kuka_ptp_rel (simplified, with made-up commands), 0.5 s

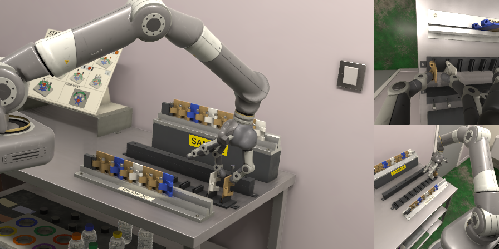R joints 31 57 17 72 -27 69 -138, 682 -198 99, -4 15 -99, -22 96 16, 18, tips 0 -21 176, 30 125 157, 0 20 178, -30 122 160. Torso joints 865. Base. Camera -623 -1369 775, 66 69 -29, 74 -67 8

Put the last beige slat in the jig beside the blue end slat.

PTP_REL {A1 0.33, A2 -0.20, A3 0.28, A4 0.74, A5 0.21, A6 -1.05, A7 -0.20}
GRIP(7.8)
SET_thumb({thumb_x 0.0, thumb_y 4.6, thumb_z 0.1})
SET_middle({middle_x 0.0, middle_y -5.7, middle_z -0.5})
